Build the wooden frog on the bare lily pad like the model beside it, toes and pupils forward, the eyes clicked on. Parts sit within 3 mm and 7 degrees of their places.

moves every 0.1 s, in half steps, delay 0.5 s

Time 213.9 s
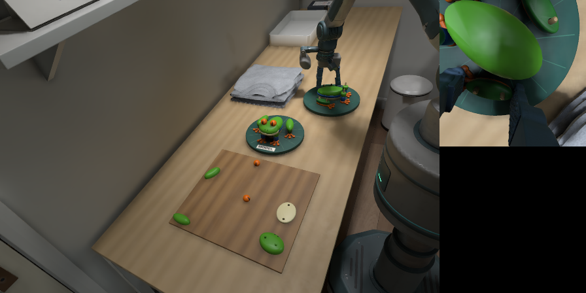C541 R581676524492600501402492516064e602538466

R500496496
R498492496
R498474498
R500452498502498500500
R496424494502496500500
R487410485500494500500
R460420466500490500500
R435442443498488500500
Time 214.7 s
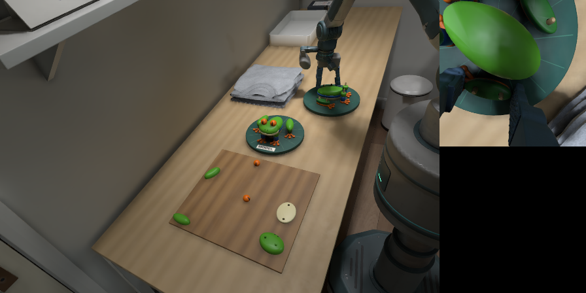C541 R580676524492600501402492516064e601538466

R417462430498486500500
R414472426500486500500
R414478426500486500500
R414480426500486502500
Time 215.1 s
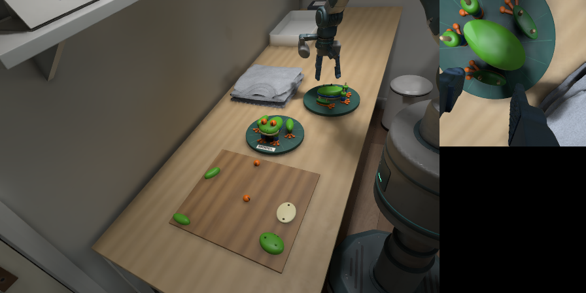C541 R578660522491600501401491513064e602529460

R414482426498486502500
R414484424498486502500
R412488424500486502500
R412492426500486502500
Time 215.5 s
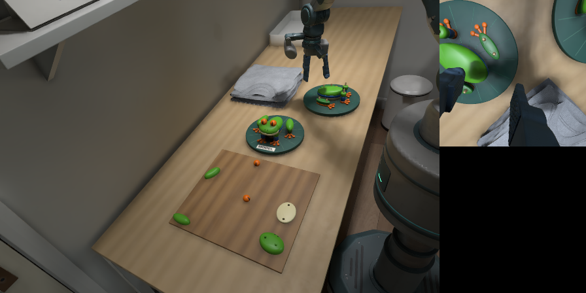C541 R561653508492600501400492503064e595521450

R412496424498486500500
R412498424498486500500
R412498424500486502500
R414496426500486502500
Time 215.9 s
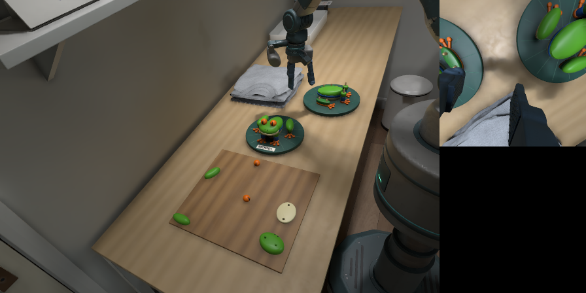C541 R543650493492600499401491493064e586517441

R414496426500486502500
R412498426498488502500
R412498424498488502500
R412498424500486502500
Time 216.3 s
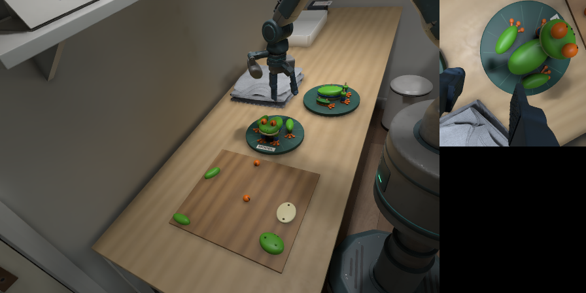C541 R524650477492600498402492483064e576517433

R412498426500486502500
R412500426500486502500
R414504426498486502500
R414508426498486502500
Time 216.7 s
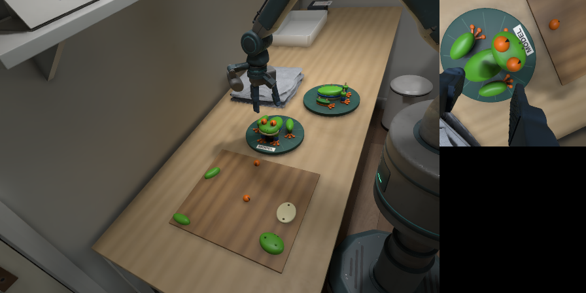C541 R508650464492600498404491475064e567518425

R414516426500486502500
R417524428500486502500
R421536430498486502500
R423546436498486502500
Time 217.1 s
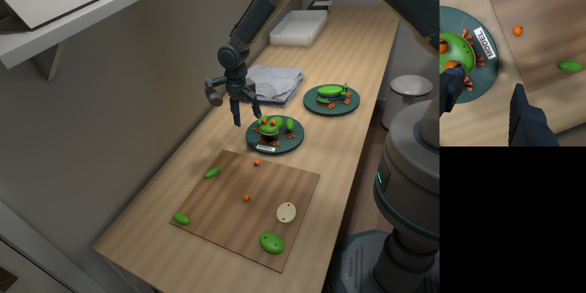C541 R489650448492600497407491465064e557523418

R427552439500488502500
R435552445500488502500
R454542458500490502500
R473530475498494502500
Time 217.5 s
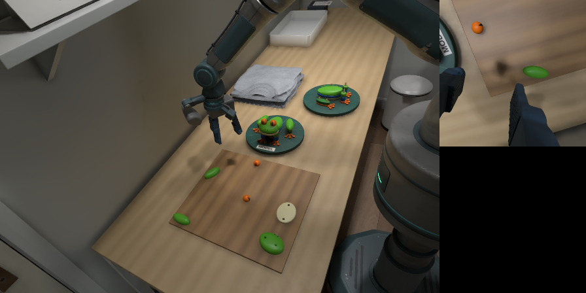C541 R469655431492600496411491455064e546531410

R488516491
R498506498500498502500
hold
R502496500
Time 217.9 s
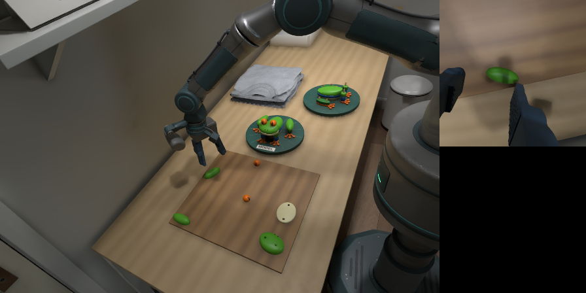C541 R454666419493600495416491447064e536545405

hold
hold
hold
hold
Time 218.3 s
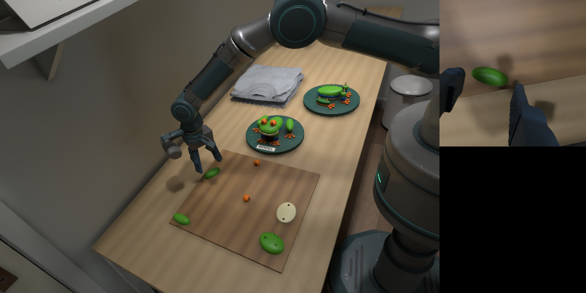C541 R451669417492600495417491445064e532551403

R504498504
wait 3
R504508500500502500508
R504520500
R504534500500502500500
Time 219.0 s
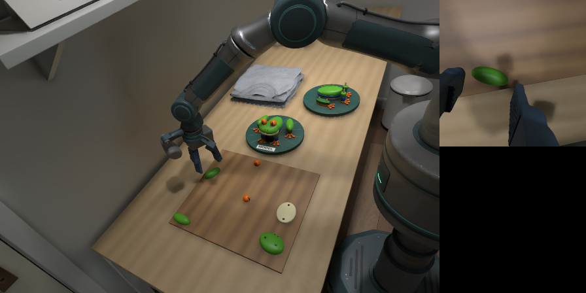C541 R451669417492600495417490445064e533551403

R504540500500502500500
R504536500
R502526500
R502520500
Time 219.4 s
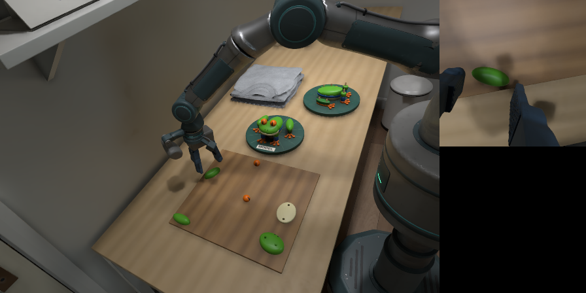C541 R451671417492600495417491445065e532551403

R502516500
hold
hold
hold
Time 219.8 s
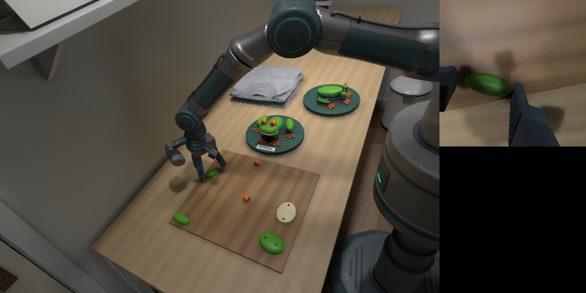C541 R451678417492600495416491446072e530556404

R502498502500500500489
hold
hold
hold
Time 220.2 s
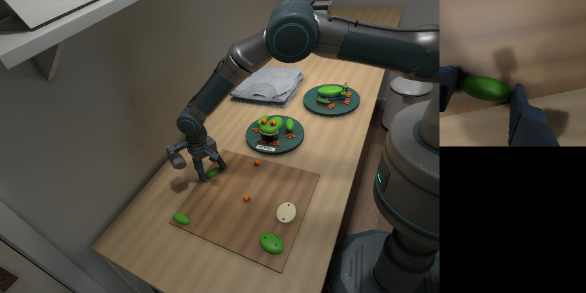C541 R451681417492600495416491446072e530559404

hold
hold
R504498500500500502495
hold
hold
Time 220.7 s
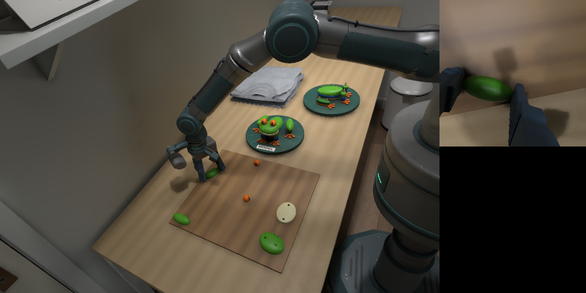C541 R451682417492600495416491446064e530559404

R502498500
hold
R502486500
R504466500
R512442509498504500500
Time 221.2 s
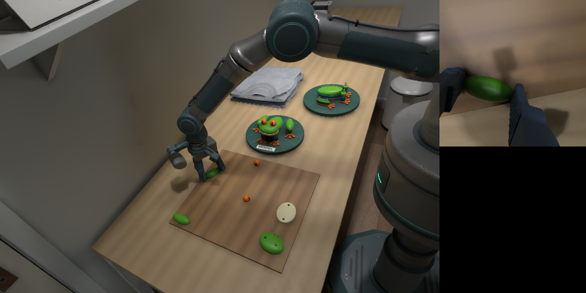C541 R451681417492600495416490446064e530558404

R527420523498508500500
R546414538500510500500
R562418551500512498500
R571428559500514498500
R575436563500514498500
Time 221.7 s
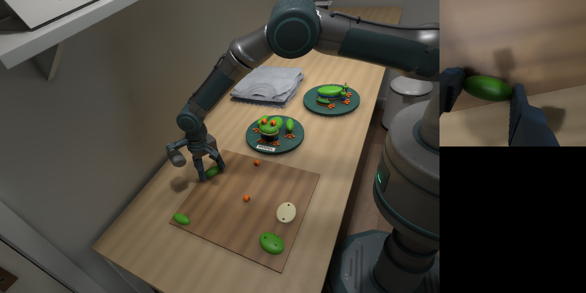C541 R452678417491600495416490446064e530556404

R581448564500512498500
R585460568500512498500
R587472570500512498500
R587480572502514498500
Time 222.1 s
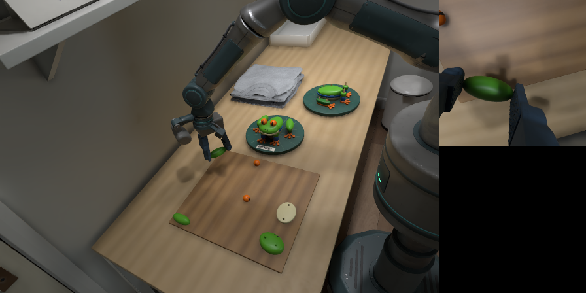C541 R462661426491599495412490453064e538541407

R589486572502514498500
R589490572500512500500
R589494572500512500500
R589498572502514498500
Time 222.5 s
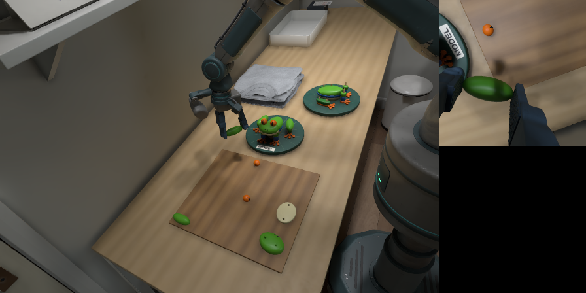C541 R478652439490599496408490462064e550528413

R589498572502514498500
R589498570500512498500
R591498570500512498500
R589498572502514498500
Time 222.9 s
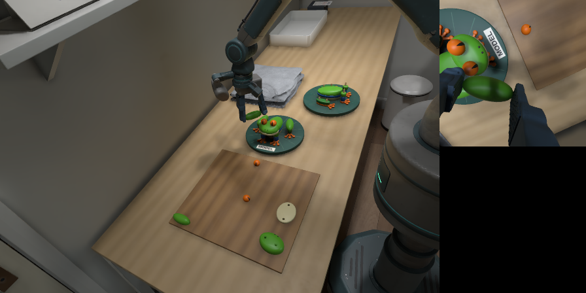C541 R497649455490599497405489470064e561521420

R589496570502514500500
R589496570502512500500
R589498570502512498500
R589504570500514498500
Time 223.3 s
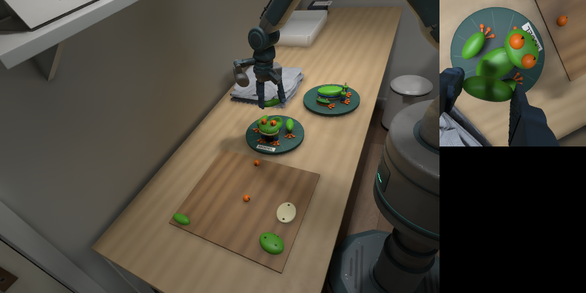C541 R515650470490599497403490479064e570517428

R587510570500514498500
R587514568502512498500
R587516568502512500500
R587520568502514500500
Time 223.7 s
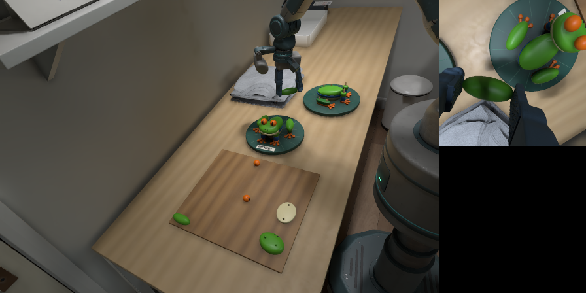C541 R534649485490599499401490489064e580516435

R587526568502514498500
R585526568502514498500
R581532564502512500500
R575540559502512500500
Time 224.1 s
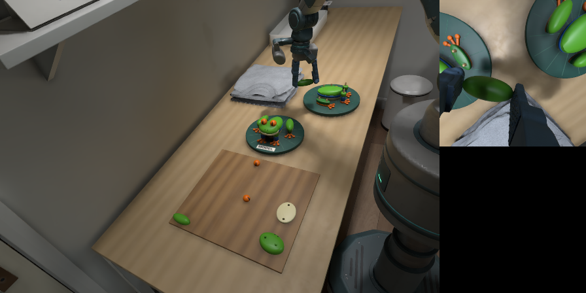C541 R550652499490600499400490497064e589518444

R558544543502510498500
R533540524
R512528507502502500500
R504514500
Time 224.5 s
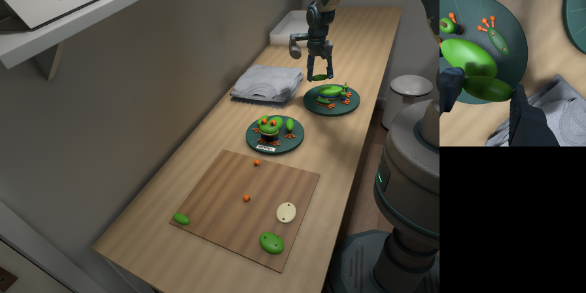C541 R568657513491600500401491507064e597523453

R502502498
hold
hold
hold
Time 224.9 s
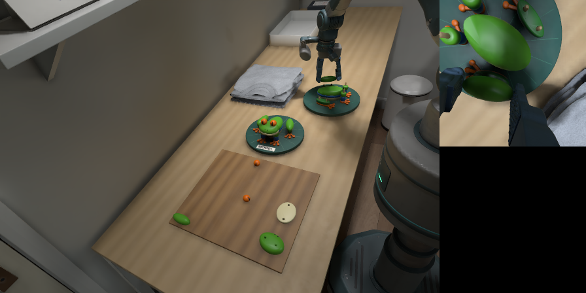C541 R580667524491600501401491514064e603531462

hold
R498498496
R498498494
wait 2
R502496498
hold
R502500498500502500500
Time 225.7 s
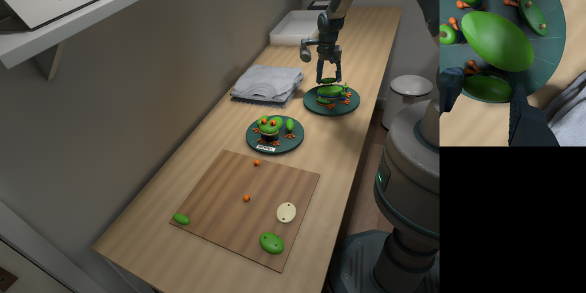C541 R580668524491600502401490514064e603532463

R502506498
R502510498500502500500
R502510498
R502508498
R502508498
R502510498
